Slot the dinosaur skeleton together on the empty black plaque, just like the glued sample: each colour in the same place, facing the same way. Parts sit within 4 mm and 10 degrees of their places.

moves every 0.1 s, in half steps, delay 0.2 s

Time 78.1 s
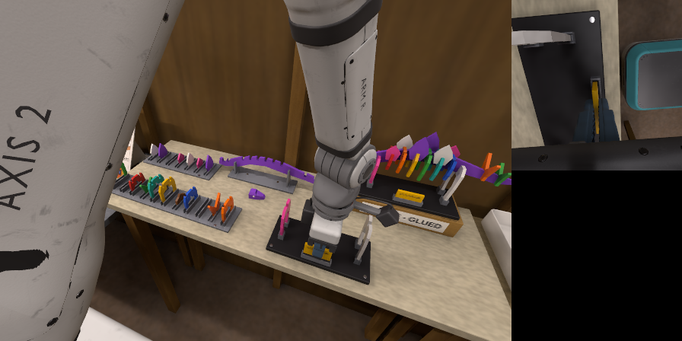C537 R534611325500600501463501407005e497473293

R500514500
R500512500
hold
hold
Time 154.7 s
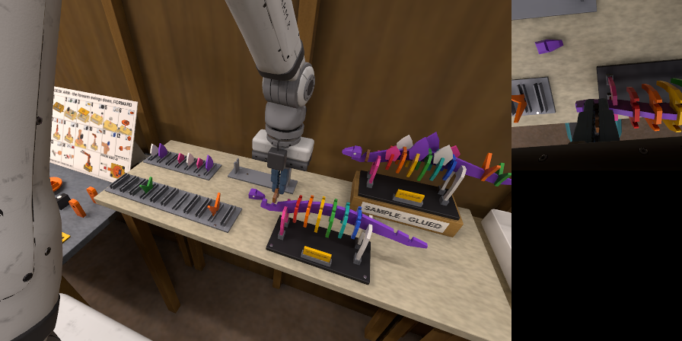C537 R514591351500600500593500462005e479466295

R500512500
R500512500
R500512500
R500510500
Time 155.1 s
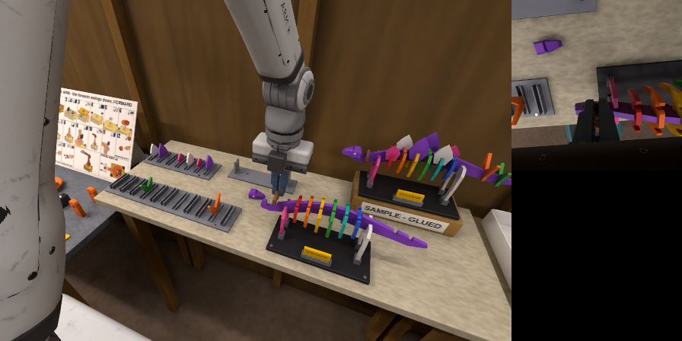C537 R514593351500600500592500462005e480467297

R500510500
R500510500
R500512500
R500512500
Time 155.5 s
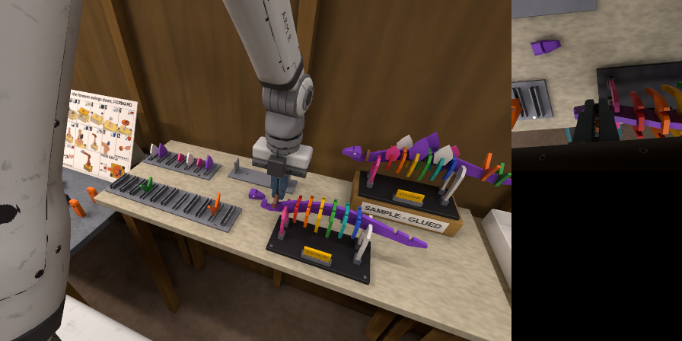C537 R514596351500600500592500462005e481468298

R500512500
R500508500
hold
hold
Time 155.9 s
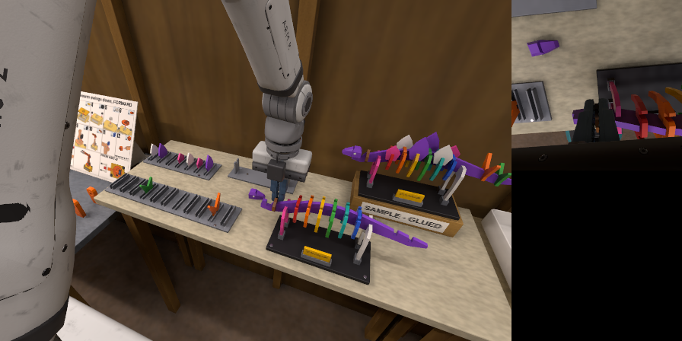C537 R514598351500600500592500462005e482469300

R500500500500500500514
R500500500500500500509
hold
hold
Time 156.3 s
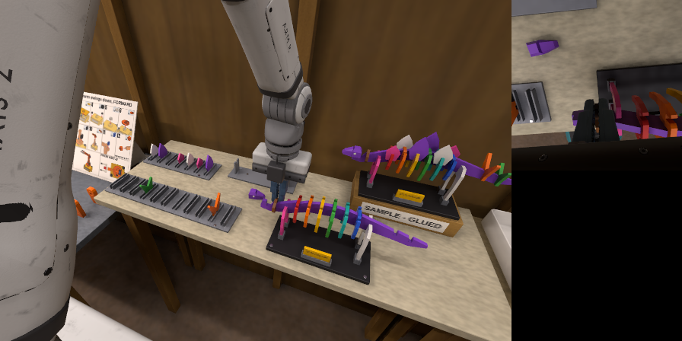C537 R514599352500600500592500462014e482469300

hold
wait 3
R500470500
R499442502500500500508
R491428506
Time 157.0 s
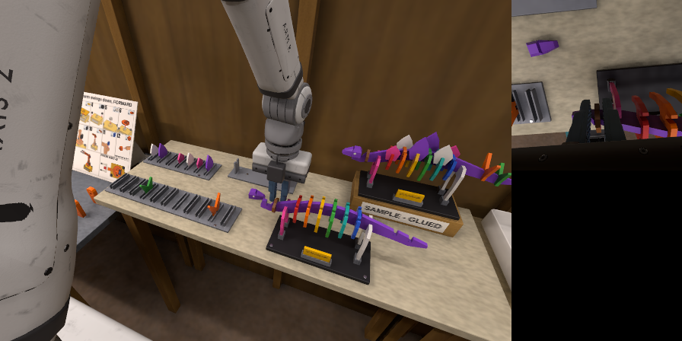C537 R514598351500600500592500462014e481468298

R482436517
R465460537
R448488552
R435510565
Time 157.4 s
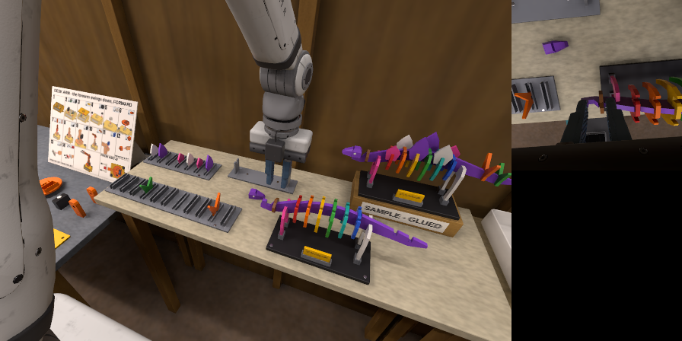C537 R511584354500600500592500462022e475465293

R429520571
R426524574
R426524574
R426524574
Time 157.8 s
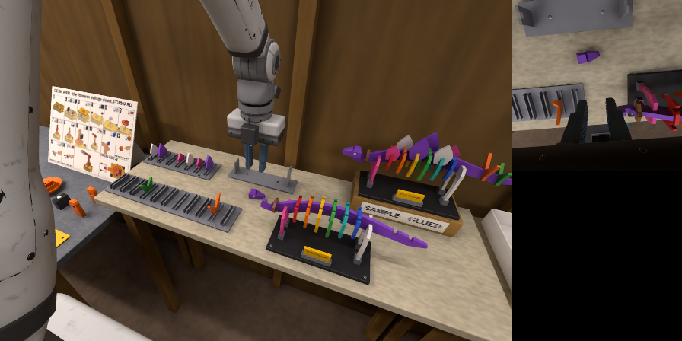C537 R497586368500600500593500462022e471468303

R426522574
R426522574
R426524574
R426524574
